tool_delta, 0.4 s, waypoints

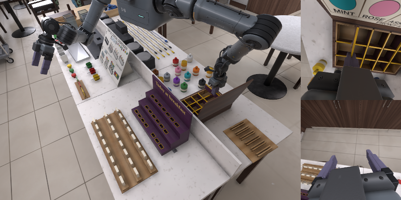R -577 517 726, -45 76 -46, -72 0 70, 94. L 346 824 804, 0 100 0, -89 0 -46, 3. Base. Camera 922, -5 73 68, 100 6 0

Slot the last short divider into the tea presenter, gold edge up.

R500500500 L501500507500500497497 B500500500
